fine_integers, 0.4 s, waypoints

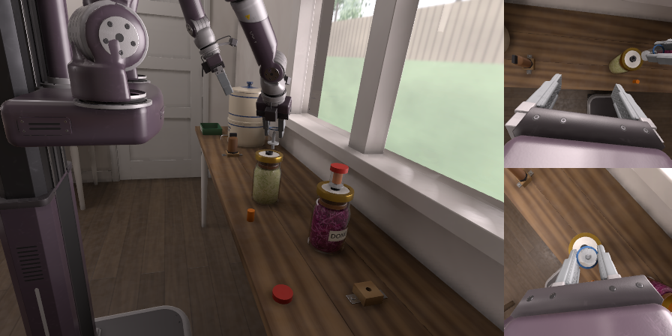R 487 54 1001, 27 41 -87, 83 -56 -1, 35. L 386 274 1101, 46 -8 -89, -17 -98 0, 94. Base. Camera 123 -784 1219, 31 88 -35, 95 -31 7
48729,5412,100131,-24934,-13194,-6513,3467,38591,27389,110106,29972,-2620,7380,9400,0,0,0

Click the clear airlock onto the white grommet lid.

48627,7588,98702,-24918,-13189,-6533,2485,38612,27450,110085,29972,-2631,7377,9400,-16,8,0
